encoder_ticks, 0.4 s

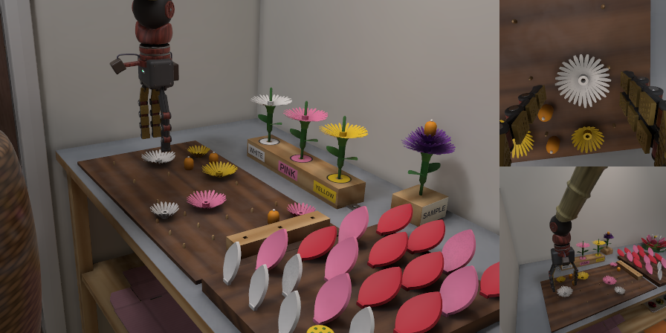R joints -13 36 32 78 0 35 39, 644 143 69, 0 0 -100, 44 90 0, 89. Torso joints 267. Camera -208 -734 489, 75 55 -37, 60 -80 3
1899,2457,2407,2932,2046,2441,2495,89,267

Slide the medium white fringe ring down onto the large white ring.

1899,2461,2407,2929,2047,2439,2494,89,267
